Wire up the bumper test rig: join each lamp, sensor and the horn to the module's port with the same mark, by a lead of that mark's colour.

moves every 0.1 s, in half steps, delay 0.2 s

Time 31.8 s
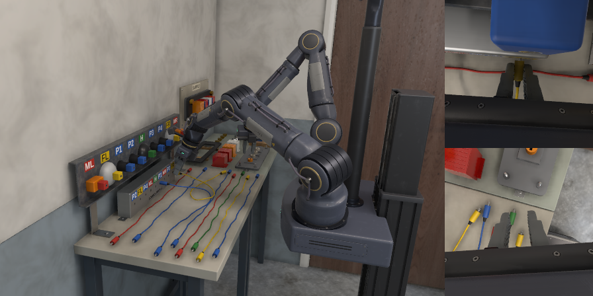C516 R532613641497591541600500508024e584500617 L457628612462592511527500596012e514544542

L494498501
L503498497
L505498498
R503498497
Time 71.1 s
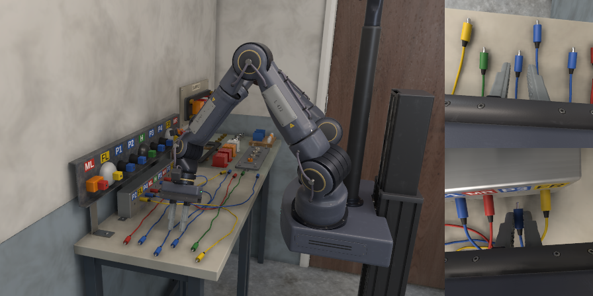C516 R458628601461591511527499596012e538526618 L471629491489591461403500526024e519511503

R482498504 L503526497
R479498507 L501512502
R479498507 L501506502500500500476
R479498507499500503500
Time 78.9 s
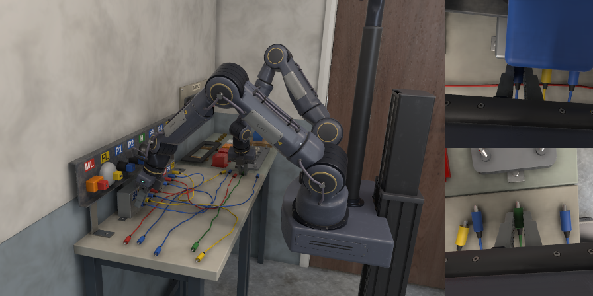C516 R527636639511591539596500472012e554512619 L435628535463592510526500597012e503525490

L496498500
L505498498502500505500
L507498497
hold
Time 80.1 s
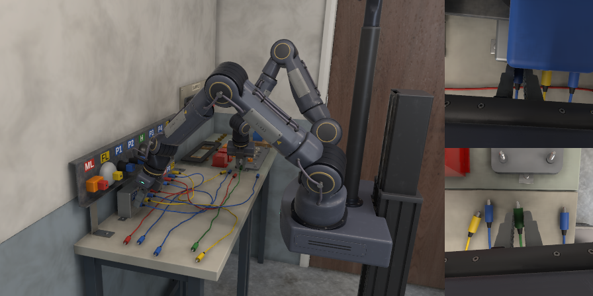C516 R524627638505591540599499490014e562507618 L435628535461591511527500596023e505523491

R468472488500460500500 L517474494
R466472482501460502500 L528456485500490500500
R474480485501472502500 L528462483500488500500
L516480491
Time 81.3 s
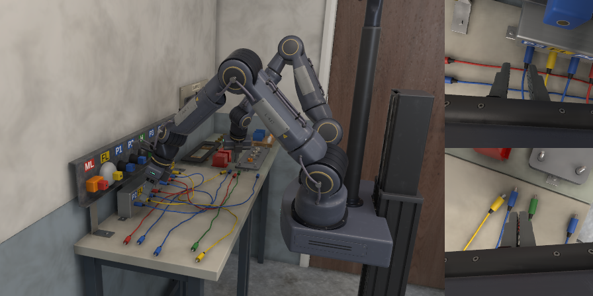C516 R518623635497591541600500508016e565505617 L442619528459591503505500600024e514514491

R522514505501530502500 L515488465500462500500
R516510502500520500500 L513490466500460500500
R509504500500510500500 L511494466500460500500
L511496466498460501500
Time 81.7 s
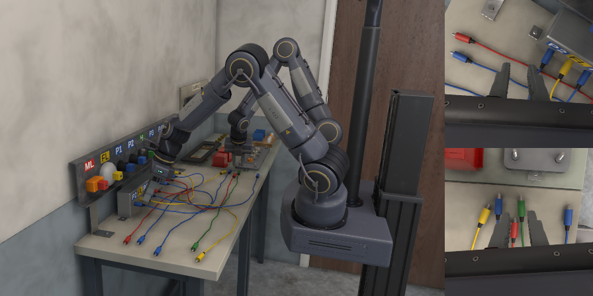C516 R522626637506591541599500486024e561507617 L445617521460591491477499597024e517511494

L511498466498460501500
L509502467500460500500
L508504468500460500500
L507506466500460500500
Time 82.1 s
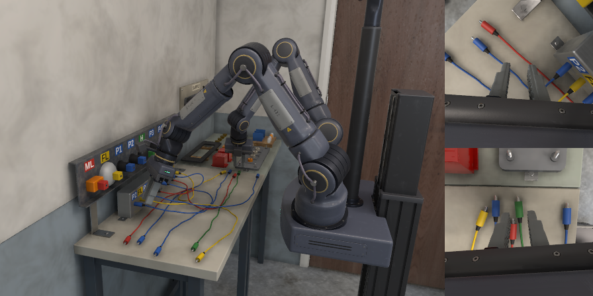C516 R522626637507591540599500484024e561507617 L447617514464591480450500587024e519510498

L505506467500462500500
L505510467500460500500
L505512467500460500500
L504514470500462500500
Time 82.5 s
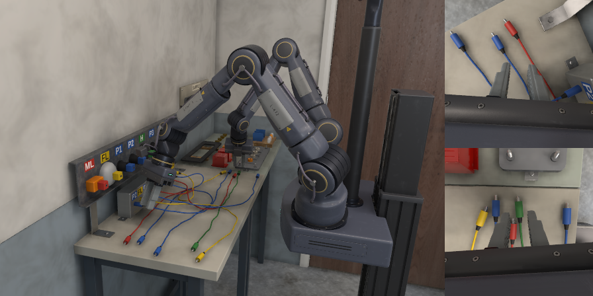C516 R522626637507591540599500484024e561507617 L447618507472591470427500568024e517512501

L503518468500460500500
L501520469500460500500e476524504
L501522469500460500500
L501522469500462500500
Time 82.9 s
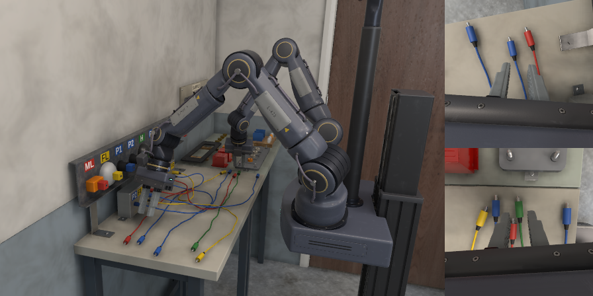C516 R522626637506591540599500484024e561507617 L448622501481591464411500545024e513516503

L501518478500472500500
L500512485500482500500
L501504493500492500500
hold
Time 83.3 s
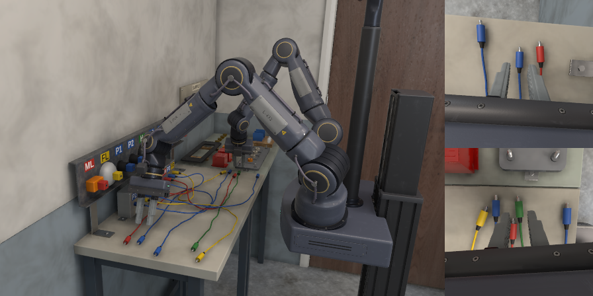C516 R522626637507591540599500484024e561507617 L447626497490591461403500525024e510520504

L502498499
L502498499500500500500
R503500501 L502500499
R502506505 L499508494500498500500
R503518512 L497518488500496500500
R505534515 L493532485
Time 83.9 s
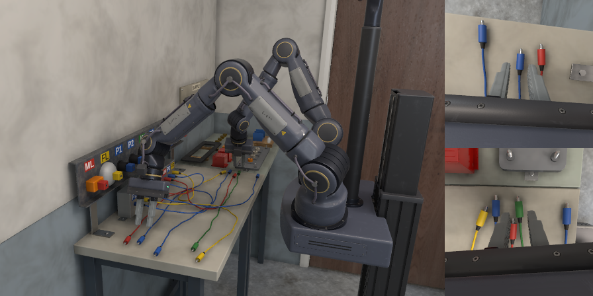C516 R522626637506591540599500484024e561507617 L447627496490591460403500524024e509520504

R504544514 L495542489500498500500
R504540509498500501500 L499540492
R501526502 L500528496
R502512499 L502512499
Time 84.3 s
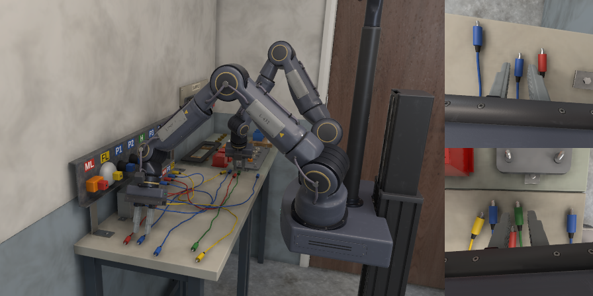C516 R523634640507591540599500484024e555511618 L446634494492591460402500522024e505525505

R502506499 L503504501
L502500499
L502500499
R502498499500500500476 L502500499500498500476
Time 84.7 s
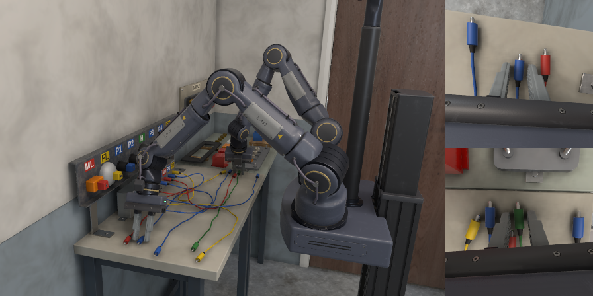C516 R523637640506592540599500484024e553513618 L446637494491591460402500522024e504526505

hold
hold
hold
hold
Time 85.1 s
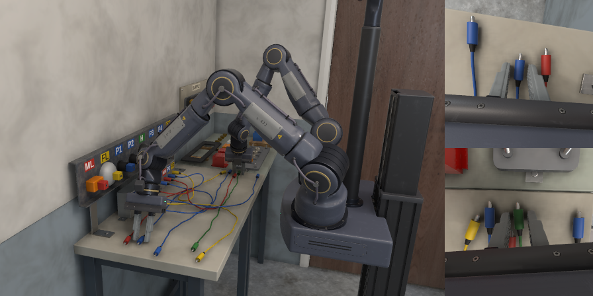C516 R523637640506592540599500485024e554512618 L446637494492591460402500521015e504527505

hold
hold
hold
R502488499
R499474498500498500500
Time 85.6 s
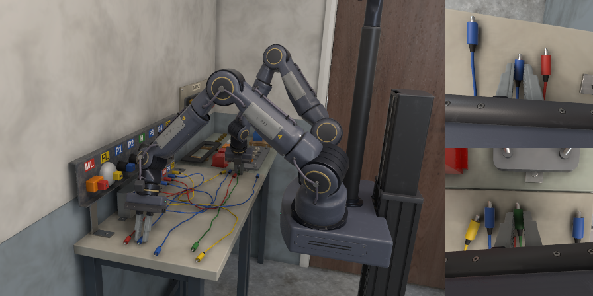C516 R523637640506592540599500484012e554512618 L446637494492591460402500521013e504527505

R491460495501486502500
R483452492501474502500
R476454491502466499500
R474462490502462499500
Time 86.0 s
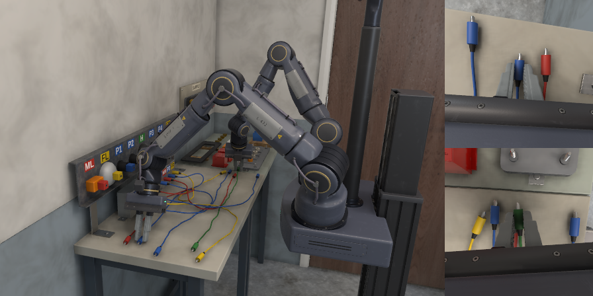C516 R521630639502592540600501494012e560508618 L446637494492591460402500521013e504527505

R471468489500460500500 L500498500
R471470484498462501500
R469472483500462500500 L502498499
R464474479500462500500
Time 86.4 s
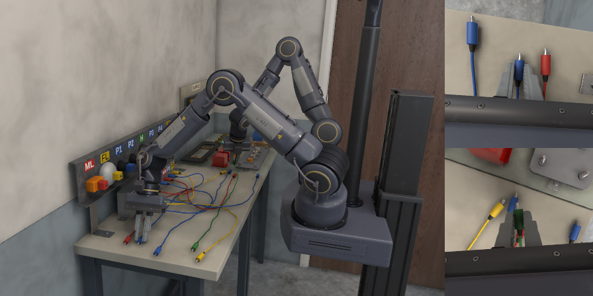C516 R515623637491591539598500521012e566505617 L446637494492591460402500521013e504527505

R462476473500462500500
R460478470500462500500
R455480468501460502500
R454482466499462503500
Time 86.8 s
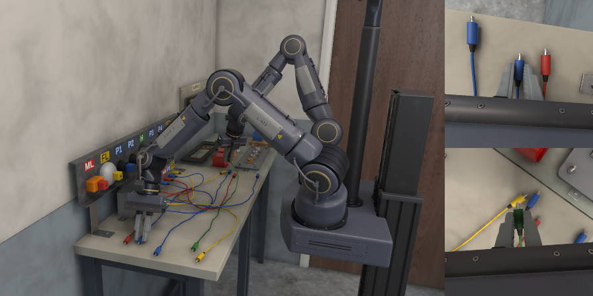C516 R507618632481591536588500547012e568504617 L446637494492591460402500521013e504527505

R454486461498462501500
R453486458500462500500
R451488454500462500500
R450490448500460500500e480512509
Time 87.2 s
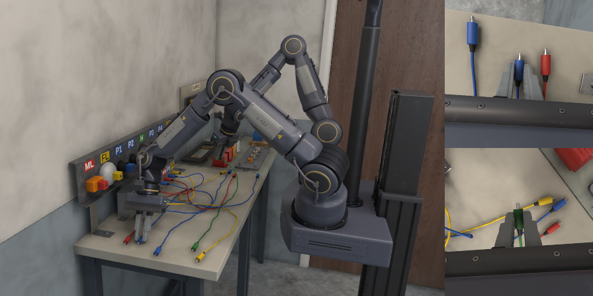C516 R497615624472591529572500570012e567505617 L446637494492591460402500521013e504527505

R452492441500460500500
R454494435501462502500
R450496422499464503500
R450502413498466501500
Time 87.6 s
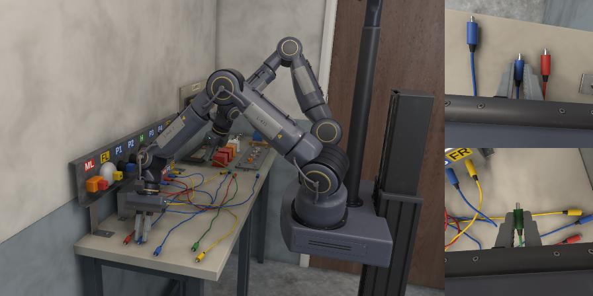C516 R486613612465591520549500587012e563507618 L446637494492591460402500521013e504527505

R450512402500470500500
R453520399500478500500
R457526399500488500500
R459530402500494500500e433534453
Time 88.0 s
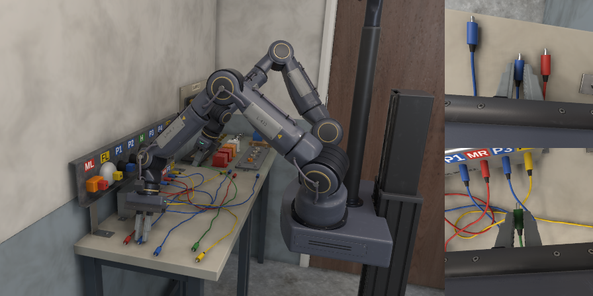C516 R475616593461591512530500595012e552511613 L446637494492591460402500521013e504527505

R456532410e433540453
R450536422
R439534446
R435532472
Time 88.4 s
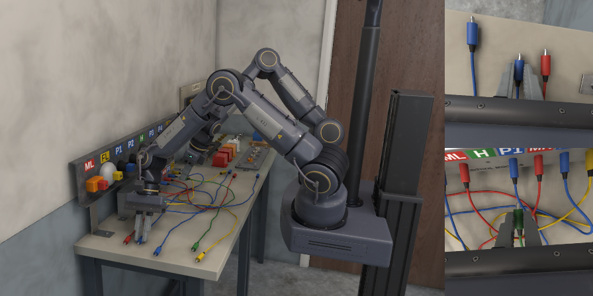C516 R465622574461592511527500596012e538519603 L446637493492591460402500521013e504526505

R447520493
R465512505499500503500
hold
R497498503
